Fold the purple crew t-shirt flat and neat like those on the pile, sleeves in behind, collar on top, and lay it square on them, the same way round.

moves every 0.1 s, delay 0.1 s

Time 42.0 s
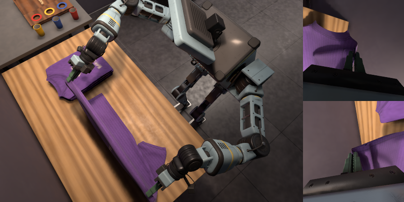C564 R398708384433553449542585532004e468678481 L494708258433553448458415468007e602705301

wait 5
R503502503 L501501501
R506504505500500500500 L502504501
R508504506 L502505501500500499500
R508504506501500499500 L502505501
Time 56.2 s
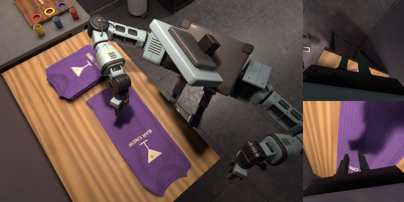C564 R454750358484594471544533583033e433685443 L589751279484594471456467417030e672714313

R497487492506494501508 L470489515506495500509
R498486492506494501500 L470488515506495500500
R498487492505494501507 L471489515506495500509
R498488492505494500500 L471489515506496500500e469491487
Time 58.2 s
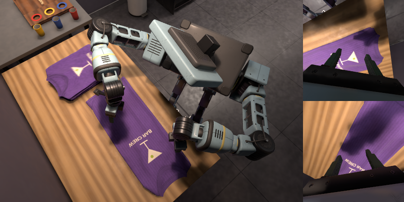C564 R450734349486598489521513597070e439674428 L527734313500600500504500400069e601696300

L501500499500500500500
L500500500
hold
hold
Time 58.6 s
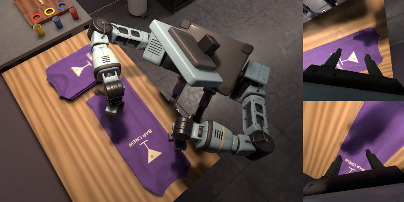C564 R451734349486598489521513597070e439674428 L527734313500600500504500400069e601696300

hold
L499500501
hold
hold
hold
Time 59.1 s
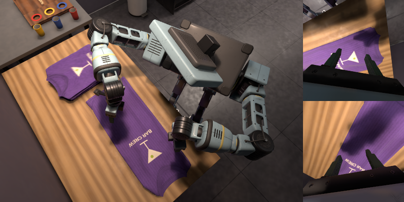C564 R451734349486598489521513597070e439674428 L527734313500600500504500400069e601696300

hold
R499500501
R497499502500501500500
R495497504500502500500
R492495505499503500500
R489494507499504500500e499498512
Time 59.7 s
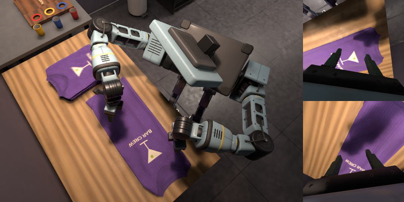C564 R449733350486598489523514596070e438675430 L527734313500600500504500400069e601696300

R486493510498505500500e499498515
R484491512498505499500e498500518
R482491514498506499500e498501520 L500500500
R481490517498508499500e499501521
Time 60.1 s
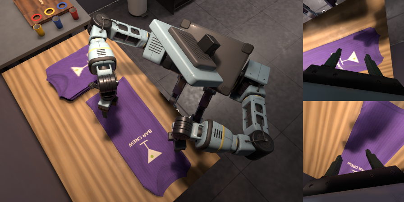C564 R443730355486598488530516594070e438674435 L527734313500600500504500400069e601696300

R480490519498508498500e499503524
R480490520497508497500e499505526
R479491522496509497500e498508527
R479491524496510496500e498510528
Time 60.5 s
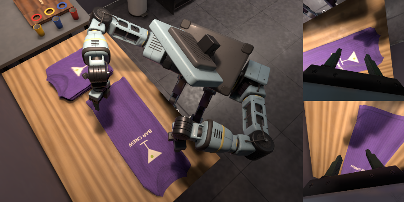C564 R435726363488598485541519589070e437676446 L527734313500600500504500400069e601696300

R480493525496510495500e499512529
R482495526496509495500e500514530
R484497526495509494500e499519528
R486499525495509492500e499522527
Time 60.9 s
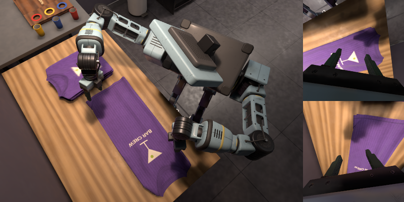C564 R426723375495597478557521580070e436683462 L527734313500600500504500400069e601696300

R488502523495508491500e499524525
R491504521494506490500e499528523
R494507519494505490500e499532521
R497510515494504489500e498534515
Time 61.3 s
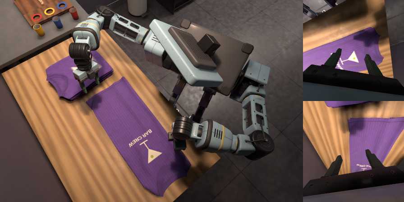C564 R422725383505595471566519573070e436692470 L527734313500600500504500400069e601696300

R500511510493503488500e498537512
R503512505493501488500e498536507
R503511501493498491500
R500511497494494496500e497531497 Le500500500
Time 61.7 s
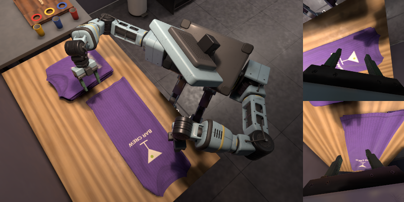C564 R423730386521589460570515570070e435712475 L527734313500600500504500400069e601696300

R496511494494490502500e497526493
R495510490493487505500e496521489
R496510487494486506500e496521487
R498508484494486507500e495519483
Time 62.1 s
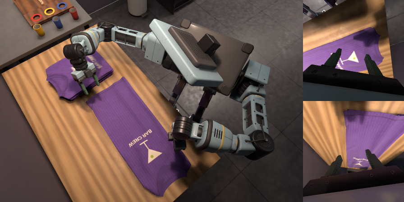C564 R422735382525586456555525579070e433722470 L527734313500600500504500400069e601696300

R500505480494485508500
R503505477495484509500
R505504474495484509500e494511473
R509506471496485505500e495508474
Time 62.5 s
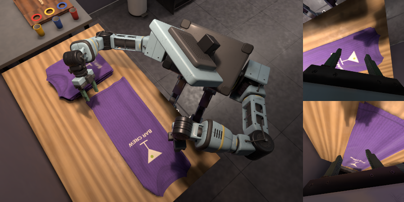C564 R423737372525586455531537587070e431729460 L527734313500600500504500400069e601696300

R515510469498485501500e495507470
R520512467500485499500e495505466
R522511467502486500500e496502465
R523509468502486501500e497498465
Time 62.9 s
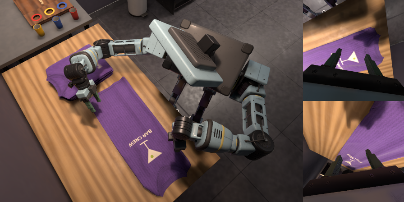C564 R431741358534586461511538592070e429731446 L527734313500600500504500400069e601696300

R523506470502486502500e498494465
R523504471502486503500e499491466
R522502473502486504500e500488467
R521501475503487505500e501485469
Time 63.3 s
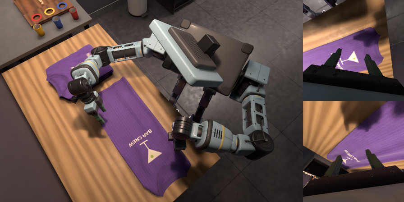C564 R440743347537588471492535593070e429729435 L527734313500600500504500400069e601696300

R520500477503488506500e502483470
R518498479503488506500e504484471
R516497482503489507500e505483472
R514497484503490508500e505480476
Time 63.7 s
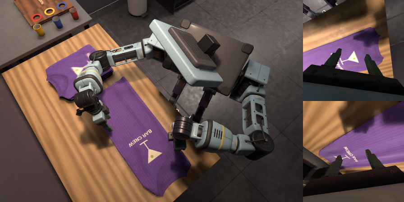C564 R448742338533592482472528592070e430723421 L527734313500600500504500400069e601696300

R512497485503491508500e505478480
R509495487503492508500e506478480
R507494489503492509500e507480481
R506494491503493509500e507480484
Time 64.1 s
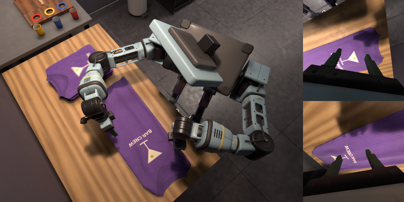C564 R453740332523597490457519588070e432714412 L527734313500600500504500400069e601696300

R505494492503494508500e507481486
R503494493503495507500e507482488
R501494494502496507500e507483490 Le501499500
R500494495502496507500e506485493
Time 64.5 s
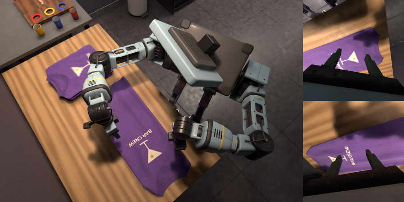C564 R454737328511599496447509584070e436704404 L527734313500600500504500400069e601695300

R500495497502497506500e506486492
R500494497502498505500e505488495
R499496498502498504500e505490494
R499496498501498503500e504492495
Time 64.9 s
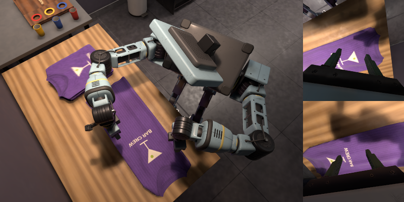C564 R454735327504600499443503582070e438700402 L527734313500600500504500400069e601695300

R499498499501499503500e503494497
hold
R500499499
hold
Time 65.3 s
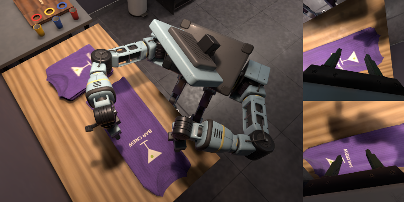C564 R454734327500600500442500582070e439697401 L527734313500600500504500400069e601695300

hold
hold
R501505500 L494505509500496500500
R501509500 L488509519500493500500
R500511501 L484511523500492500500
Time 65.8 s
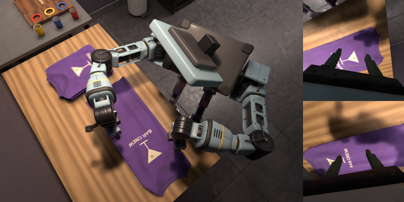C564 R454735326500600500442500582070e439698401 L525736316500600500508500400069e598696301

R500511501 L484511523500491500500
R500512500 L485511523500491500500
R500511499 L485511523500492500500
R501510500 L485511522500492501500
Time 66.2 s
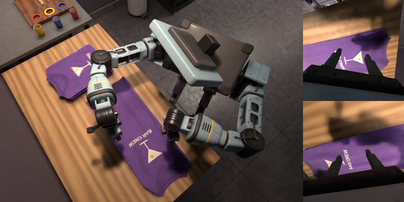C564 R454740326500600500442500582070e438699401 L519740325501600500519500402069e592697303

R501511500 L485511522500491501500
R501511500 L485511523500491500500
R501511500 L485510522500492500500
R500511500 L485510522500492500500
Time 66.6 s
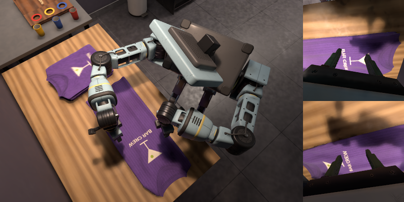C564 R455744326500600500442500582070e438702401 L513745334500600500532500405069e584698306

R500511500 L485511522500491500500
R501511500 L485511523500491500500
R501511500 L486511523500492500500
R501511500 L485511523500492501500
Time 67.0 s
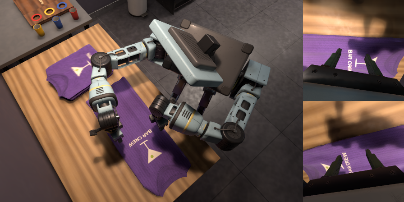C564 R455750326500600500442500582070e437704402 L505750345501600500545500411069e573699312

R500511500 L485511522500491501500
R500511500 L485511522500492500500
R501511500 L486511521500492500500
R501513500 L491513513
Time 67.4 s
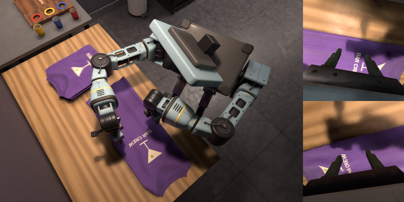C564 R455754326500600500442500582070e437706402 L500754353500600500554500416069e567701316

R500516500 L497516504
R500519499 L500518500
R500519500 L501519500
R500518500 L500518500
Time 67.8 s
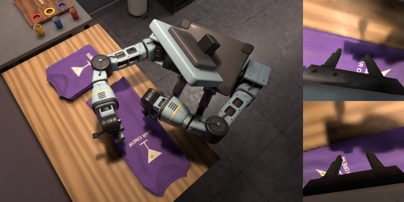C564 R455762326500600500442500582070e437710402 L497762357500600500558500419069e564705318

R500518500e500505499 L500518500
R500518500e500504500 L500518500
R500517500 L500517500
R500513501 L500513500
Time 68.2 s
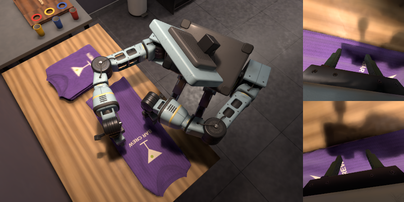C564 R455769326500600500442500582070e437713402 L497769357500600500558500418069e564709318

R500508500 L500508500
R500504500 L500505500
R500504500 L501504500
hold
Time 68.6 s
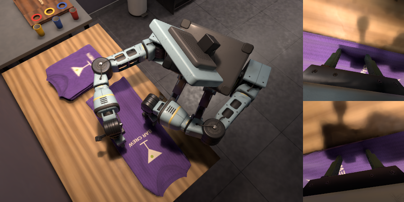C564 R455773326500600500442500582070e437714402 L497773357500600500558500418069e564711318

L500501500
hold
hold
R500503500 L500502500
R500505500 L500505500
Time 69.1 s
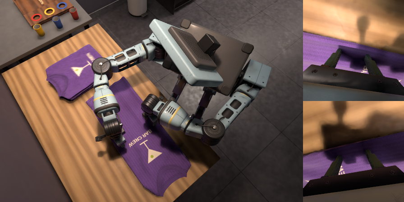C564 R455773326500600500442500582070e437714402 L498773357500600500558500418069e564711318

R500507500 L500507500
R500506500 L500506500
hold
R500505500 L500503500
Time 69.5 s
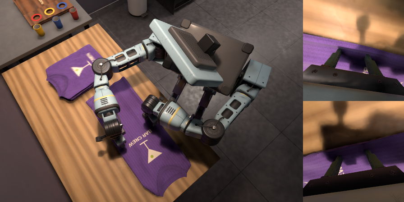C564 R455775326500600500442500582070e437715402 L498775357500600500558500418070e564712318

hold
hold
hold
R500505500500499500494 L500504500500500500495
hold
